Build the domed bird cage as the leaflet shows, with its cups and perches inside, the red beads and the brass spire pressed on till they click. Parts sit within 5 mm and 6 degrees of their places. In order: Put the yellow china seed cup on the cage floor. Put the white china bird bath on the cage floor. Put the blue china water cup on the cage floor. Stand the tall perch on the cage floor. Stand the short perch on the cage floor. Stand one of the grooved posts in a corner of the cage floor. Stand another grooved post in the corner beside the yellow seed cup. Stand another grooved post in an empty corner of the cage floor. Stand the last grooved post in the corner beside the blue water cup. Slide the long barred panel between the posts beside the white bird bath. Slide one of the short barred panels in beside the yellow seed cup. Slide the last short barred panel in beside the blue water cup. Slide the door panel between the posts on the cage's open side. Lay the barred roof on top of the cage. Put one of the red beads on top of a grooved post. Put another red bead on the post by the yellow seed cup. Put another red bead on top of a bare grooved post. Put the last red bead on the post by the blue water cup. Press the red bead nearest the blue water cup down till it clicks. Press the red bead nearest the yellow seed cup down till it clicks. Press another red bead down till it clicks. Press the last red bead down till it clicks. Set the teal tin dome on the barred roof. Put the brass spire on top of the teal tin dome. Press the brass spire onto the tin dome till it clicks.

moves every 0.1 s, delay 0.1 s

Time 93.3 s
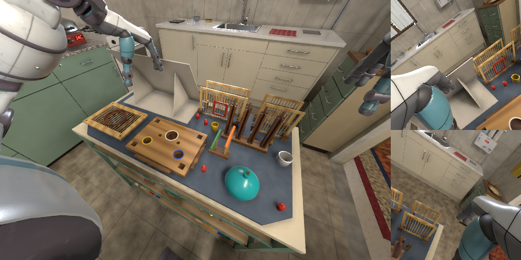C547 R596538317500600500552500585119t521486652i530630654m506630655e652522210 L456548363500600500448500414119t521514652i530370654m506370654e352559312 E532547

hold
R500497500
R500491500
R500488500
R500489500
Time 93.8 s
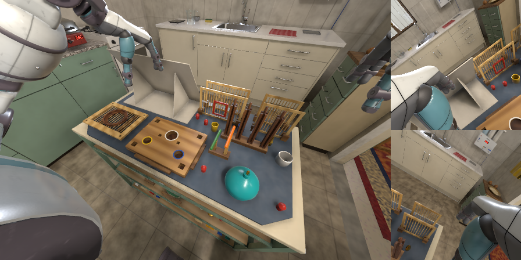C547 R595536317500600500552500585119t521486652i530630654m506630655e652521211 L456548363500600500448500414119t521514652i530370654m506370654e352559312 E532547

R500493500
R500497500
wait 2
R500499500 L500499500
R500495500e499504504 L500496500e499495499
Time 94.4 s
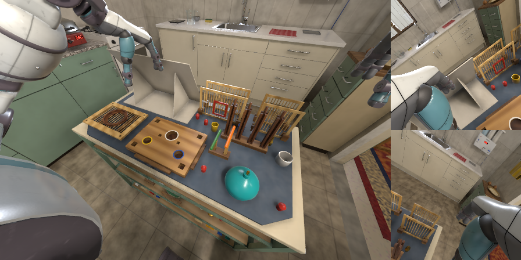C547 R595533317500600500552500585119t521486652i530630654m506630655e652520212 L456548363500600500448500414119t521514652i530370654m506370654e352559312 E532547

R499489500e498506508 L500490500e498488498
R499483500e497503510 L500483499e497480498
R500478499e496499510 L499478499e496474497
R500474499500500499500e496495510 L499474500e495468497
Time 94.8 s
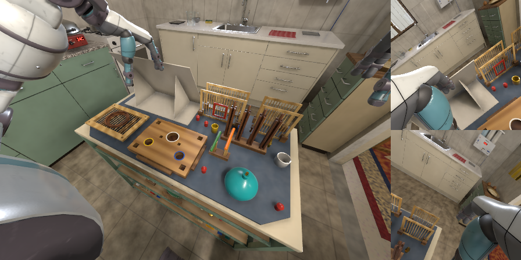C547 R596532318500600501552500585119t521486652i530630654m506630655e652525215 L457548364500600500448500414119t521514652i530370654m506370654e352558313 E532547

R499473500e495491510 L500473500e496467497
R499477501e496490507 L501476500e497473497
R500478500500500500500e496488505 L500477500501500499500e498475497
R500478500e496488504 L500478500e497475497
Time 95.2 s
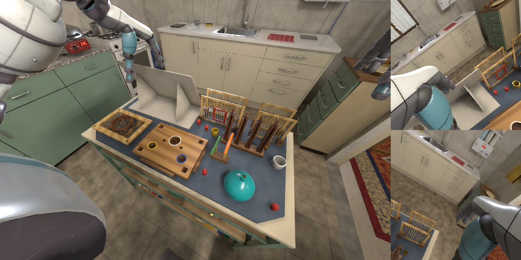C547 R597531319500600501552499585119t521486652i530630654m506630655e651531221 L458546366500600500448500414119t521514652i530370654m506370654e352553314 E532547

R500480500e497488504 L500480500e498476497
R500480500e497487503 L500480500500500500500e499477498
R500478500e496486504 L500478500e498474498
R500478500e496486504 L500478500e498474498
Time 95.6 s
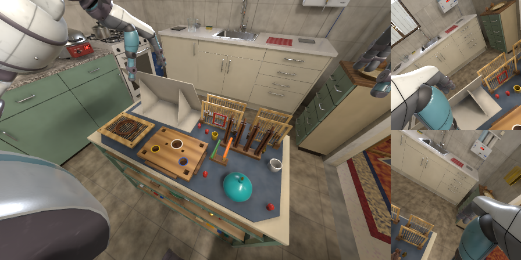C547 R598530321500600501552499585119t521486652i530630654m506630655e651535224 L459546368501600500448501414119t521514652i530370654m506370654e352551314 E532547

R500480500e496487503 L500480500e498477498
R500480500e496487503 L500480500e498476497
R500479501e495487503 L500479500e498474497
R500481501e495488503 L500481500e498475497
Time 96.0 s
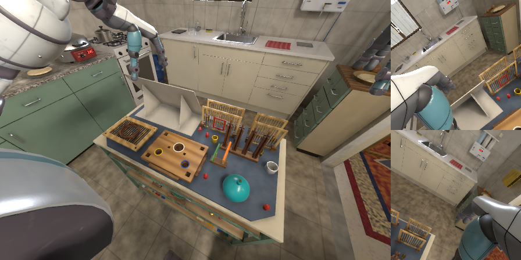C547 R599531323500600501552499585119t521486652i530630654m506630655e650539228 L460546370501600500448501414119t521513652i530370654m506370654e352550315 E532547

R500485501e495491503 L500485500e498478497
R500491501e495497503 L501490500e499484497
R500498501499500500500e495504504 L501496501499500500500e500492500
Re497506504 L500500501e500498500
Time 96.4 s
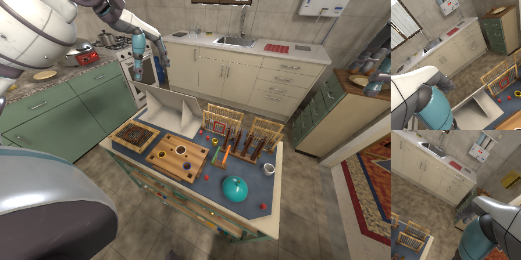C547 R601534326500600501552499585119t521486652i530630654m506630655e649545232 L462549372500600500448500414119t521514652i530370654m506370654e352549316 E532547

hold
R500498500 L500499500
L500498500501500500500
hold
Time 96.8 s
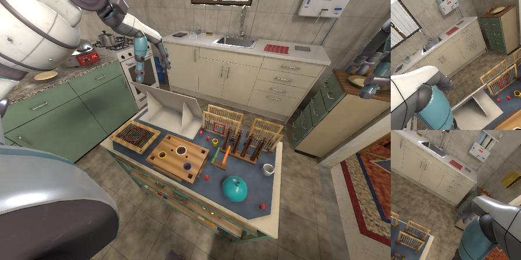C547 R601535326500600500552500585119t521486652i530630654m506630655e649547233 L462551373500600499448499414119t521514652i530370654m506370654e353550316 E532547

B499501500
L500499500 B498504501
B497508503
B496512504
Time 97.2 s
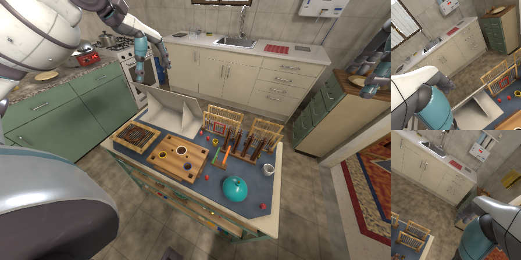C547 R601535326500600500552500585119t521486652i530630654m506630655e648547233 L462550373500600500448500414119t521514652i530370654m506370654e352550317 E532547

B495515505
B493518506
B491521507
B490524507
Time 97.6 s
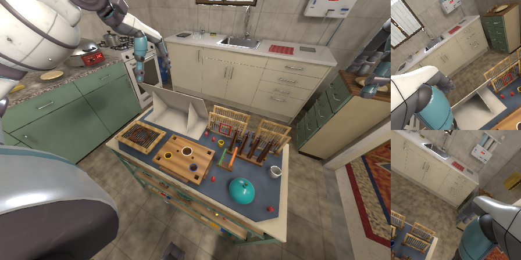C547 R601535326500600500552500585119t521486652i530630654m506630655e649547233 L462550373500600500448500414119t521514652i530370654m506370654e352550316 E532547

B490526508
B489529510
B488531511
B487533511
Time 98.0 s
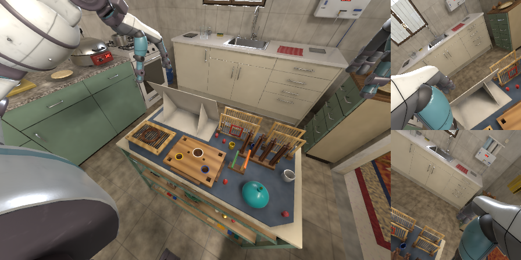C547 R601535326500600500552500585119t521486652i530630654m506630655e649547234 L462550373500600500448500414119t521514652i530370654m506370654e352550317 E532547

B486535511
B485537512
B485538512
B485538512
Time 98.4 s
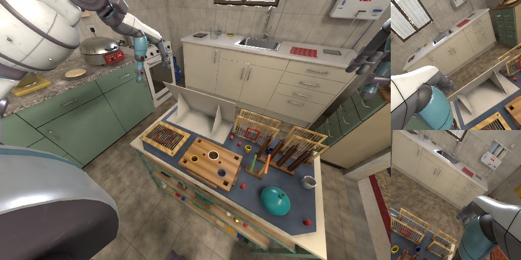C547 R601535326500600500552500585119t521486652i530630654m506630655e649547233 L462550373500600500448500414119t521514652i530370654m506370654e352550317 E532547

B484538513
B484539513
B484539513
B485539512
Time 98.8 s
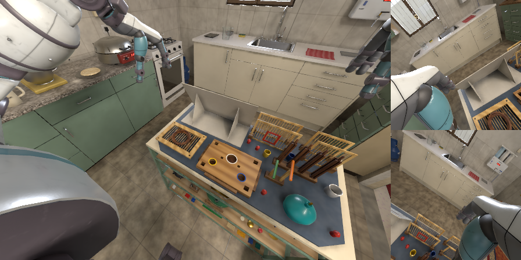C547 R601535326500600500552500585119t521486652i530630654m506630655e649547233 L462550373500600500448500414119t521514652i530370654m506370654e352550317 E532547

B485538512
B485537512
B486535512
B487533511
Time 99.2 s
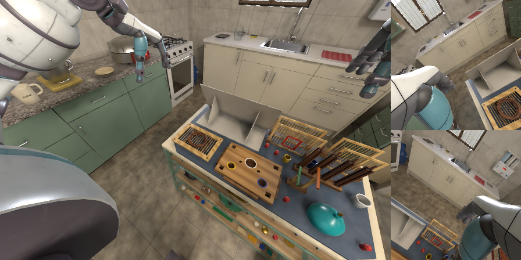C547 R601535326500600500552500585119t521486652i530630654m506630655e649547233 L462550373500600500448500414119t521514652i530370654m506370654e353550316 E532547

B487532510
B488530510
B489527509
B490524508
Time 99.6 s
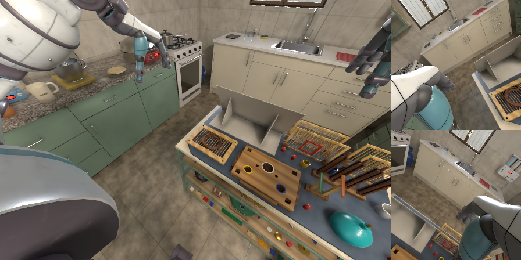C547 R601535326500600500552500585119t521486652i530630654m506630655e649547233 L462550373500600500448500414119t521514652i530370654m506370654e353550317 E532547

B492522507
B493519506
B494516505
B495512504
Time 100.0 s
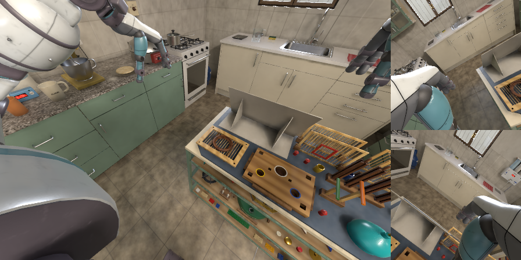C547 R601535326500600500552500585119t521486652i530630654m506630655e649547233 L462550373500600500448500414119t521514652i530370654m506370654e353550317 E532547

B497509503
B498505502
hold
hold
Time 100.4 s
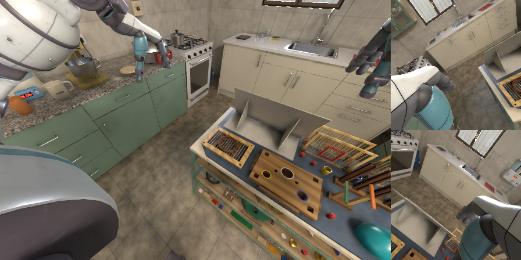C547 R601535326500600500552500585119t521486652i530630654m506630655e649547233 L462550373500600500448500414119t521514652i530370654m506370654e353550317 E532547

hold
hold
hold
hold
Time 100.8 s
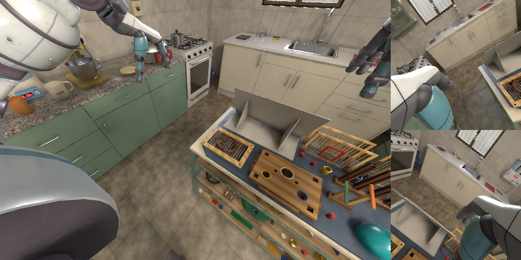C547 R601535326500600500552500585119t521486652i530630654m506630655e649547233 L462550373500600500448500414119t521514652i530370654m506370654e352550317 E532547

E490500
E466499
E433498
E401497
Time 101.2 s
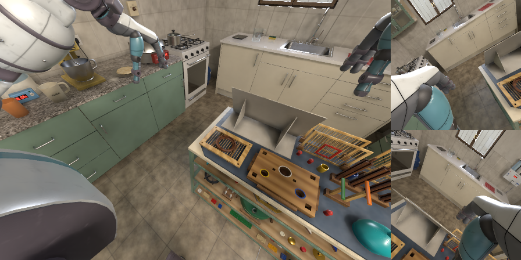C547 R597535331500600500549500587119t521486652i530630654m506630655e649547240 L456550371500600500452500412119t521514652i530370654m506370654e349550310 E529547

E380496
E376496
E389496
E417497
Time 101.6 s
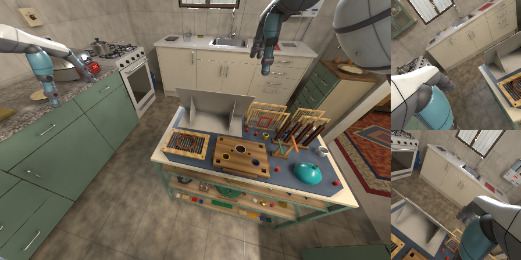C546 R543535363500600500505500600119t521486652i530630654m506630655e629547304 L398551336500600500496500400119t521514652i530370654m506370654e329550234 E503546

hold
hold
hold
hold
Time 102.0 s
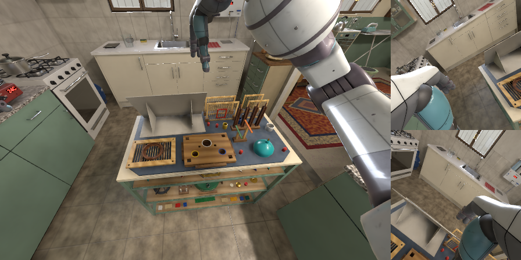C546 R504535369500600500477500597119t521486652i530630654m506630655e603548337 L372551303500600500524500403119t521514652i530370654m506370654e335550186 E487546

hold
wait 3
Le500507504
Le500513507
Le501513510
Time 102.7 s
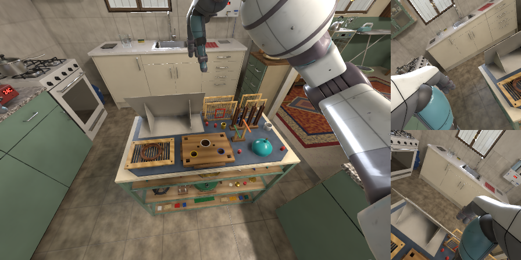C546 R503535369500600500476500597119t521486652i530630654m506630655e602548337 L372551302500600500525500403119t521514652i530370654m506370654e335552186 E486546

Le501513510
L501497502e500507510
L503490505e498491510
L505484507e496478505
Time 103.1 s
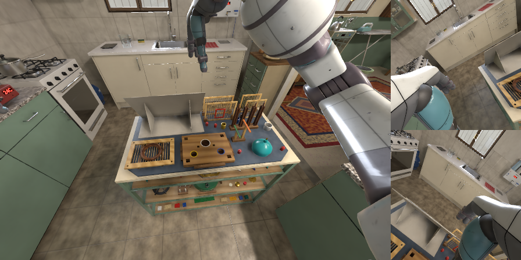C546 R503535369500600500476500597119t521486652i530630654m506630655e602548337 L372551303501600500524500403119t521513652i530370654m506370654e335557190 E486546

L505486508e497485509
L506491510e499501521
L506493512500499499500e500513530
L506495512e502518535
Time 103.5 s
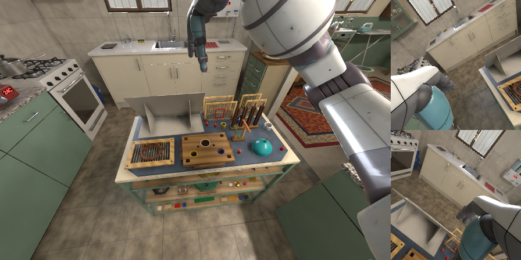C546 R503535369500600500476500597119t521486652i530630654m506630655e602548338 L374545306500600500525500403119t521514652i530370654m506370654e334552196 E486546

L507494511499499500500e503518537
L507493511e503513533
L508492512499499500500
L512492519498496499500
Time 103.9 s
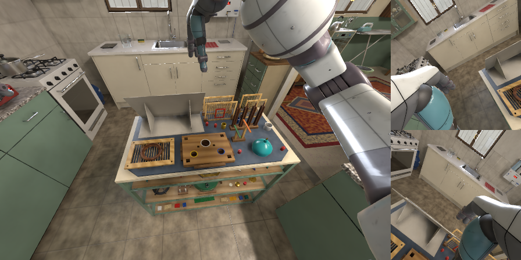C546 R503535369500600500476500597119t521486652i530630654m506630655e602547337 L377542311501600499526499403119t521514652i530370654m506370654e335558210 E486546

L517491529497494499500
L520491535495493499500
L522492536494491498500e513485555
L522492536494490498500e507470538
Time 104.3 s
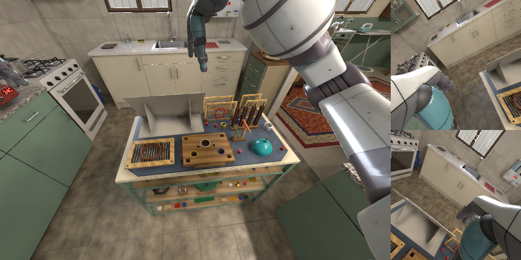C546 R503535369500600500476500597119t521486652i530630654m506630655e602548337 L384538322504600494533493406119t521514652i530370654m506370654e339560234 E486546

L522492536495490498500e507461532
L522493536495490497500e509462531
L523493540494489497500e512459532
L525494544493488496500e518458537
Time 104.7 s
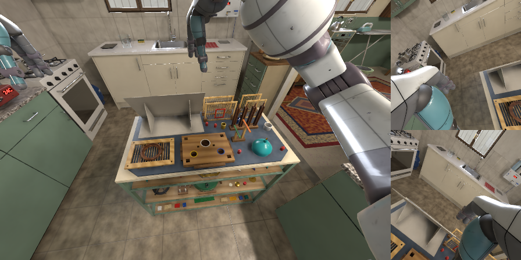C546 R503535369500600500476500597119t521486652i530630654m506630655e602548338 L393535338509599486547483413119t521514652i530370654m506370654e343545251 E486546

L527493546493487496500e522458538
L527494546493486496500e526460538
L526495545493486497500e529464537
L526495545494487497500e533469538
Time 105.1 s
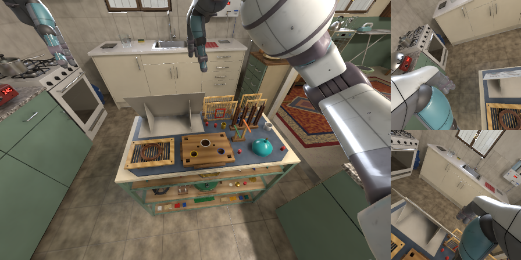C546 R503535369500600500476500597119t521486652i530630654m506630655e602548337 L405532356518595476561470427119t521514652i530370654m506370654e353526267 E486546

L527498545494487496500e536472538
L527499546494488496500e539475537
Re501498499 L527503546494488497500e543475535
L527505546494489497500e546471532
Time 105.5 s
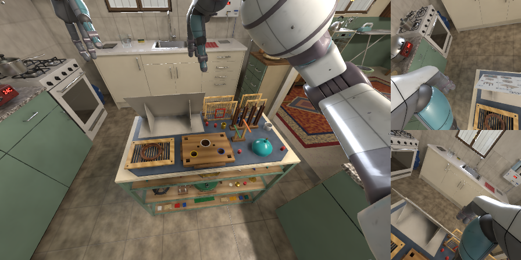C546 R503535369500600500476500597119t521486652i530630654m506630655e602548337 L417530375528591470572459444119t521514652i530370654m506370654e369514284 E486546

L527506546495490497500e550467529
L527505546497492498500e554470528
L526508544499495499500e555476526
L524515541500498499500e551492525
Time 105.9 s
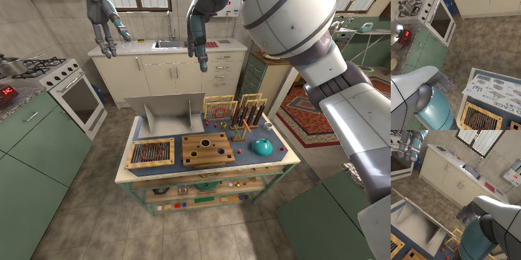C546 R503535369500600500476500597119t521486652i530630654m506630655e602547337 L428531395536587466578452459119t521514652i530370654m506370654e392500297 E486546

L518518533
L511521520
L504517509
L501509502
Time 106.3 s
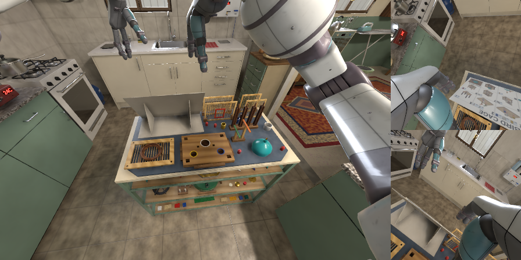C546 R503535369500600500476500597119t521486652i530630654m506630655e602547337 L436538408537587466578451461119t521514652i530370654m506370654e409500306 E486546

hold
L501500500
hold
hold
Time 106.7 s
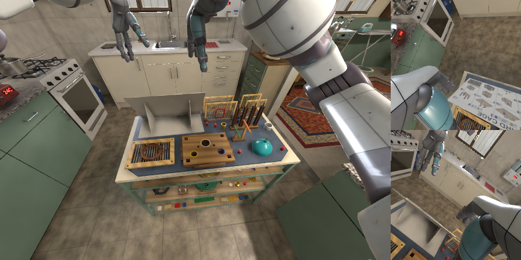C546 R503535369500600500476500597119t521486652i530630654m506630655e603547337 L437540409537587467578452460119t521514652i530370654m506370654e409501307 E486546

hold
R504492503t500501501i500499501m500498500e506489498 L498490496501502500500
R509486508t500505501i500495501m500495500e514478495 L496479490503504500500
R520489516t500508501i500492501m500492500e527474488 L494472480506509499500
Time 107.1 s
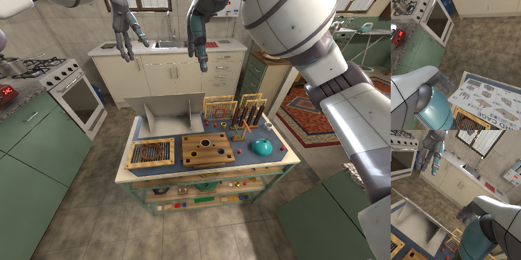C546 R504534369500600500476500597119t521486652i530629654m506630654e604546337 L437539408537587467578452459119t521514652i530370654m506370654e408500306 E486546

R528500522500502500500t500511501i500491500m500490500e537479482 L492475471508513499500
R531517524500506501500t500511501i500495499m500489500e538489479 L490484466509515499500
R529532522500509501500i500497498m500489500e530505482 L490496465509516499500
R526542521500511500500i500496499m500489500e522516486 L491507466509516499500
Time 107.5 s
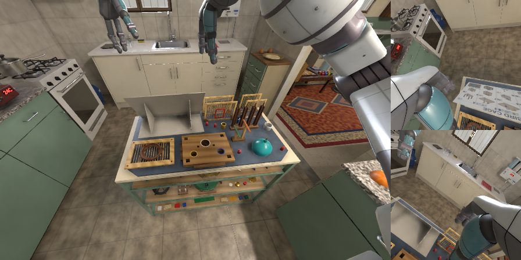C546 R514534378500600500480500598098t521498655i530616656m506618654e616537331 L433529398531590471569457441119t521514652i530370654m506370654e391495295 E486546

R523544520500512500500t500502498i500493499m500490500e518519488 L493514468509516498500
R523543520500513500500t500505499i500491500m500490500e515518489 L494516470509516498500
R524542519501514500500t500508500i500490500m500490500e512517490 L494518470509515498500
R524541520501514500500t500510500i500490500m500489500e510516491 L496518471508515498500
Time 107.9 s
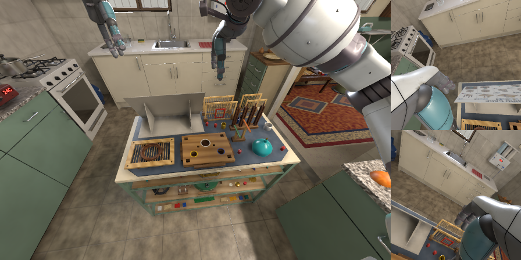C546 R525553387500600499498501600082t522504653i530608655m506604654e625544325 L430533384526594478552467421119t521514652i530370654m506370654e370500279 E486546

R523542520500514499500t500511500i500490500m500489500e509515492 L496519472508516499500
R522543520500514499500t500510500i500490500m500495500e507515493 L497520474509516499500
R521544519501513500500t500510500i500495500m500496500e506516493 L496521475509515498500
R519545517501512500500t500509500i500495500e504516494 L496521475508515498500
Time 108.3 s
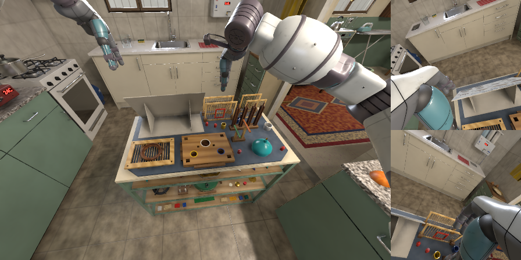C546 R534571396500600499519501598056t522517653i530595655m506592655e629551321 L428541373522597486532479407119t521514652i530370654m506370654e356508266 E486546

R517546515500512499500t500508499i500492499m500495499e503516495 L497521474509516498500
R514548513500510499500t500499500i500499500m500499500e501517496 L497521474509516498500
R511550510501508500500t499500500i501500500m500501500e501518495 L497523475509515499500
R509551508501505500500i500502500e502518494 L497524477509515499500
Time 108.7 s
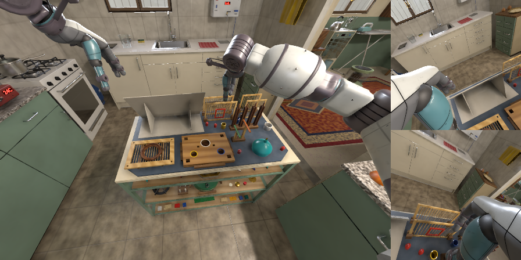C546 R542591402500600499535501594042t522526653i530588654m506588654e630558319 L427550362521598494509492401119t521514652i530370654m506370654e346518251 E486546

R508550507t500502500e502522492 L498524477509516498500
R506550505e501524492 L498528478508516498500
R504547503e501520493 L497529480508515498500
R502545502e500516495 L497533482509515498500
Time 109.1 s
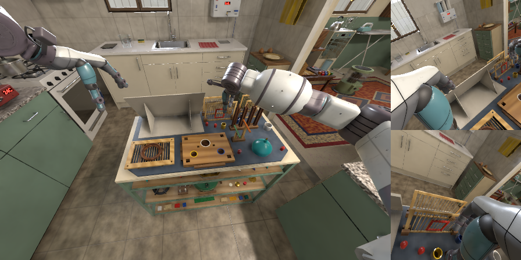C546 R546613406500600500540500592044t521526653i530590654m506590654e631568316 L426561352521598503485506401119t521514652i530370654m506370654e339527236 E486546

R501540501 L498535485509516499500
R500532500 L498538488509516499500
R500523500 L498539492508514498500
R500513500 L499534495505509499500e498511489
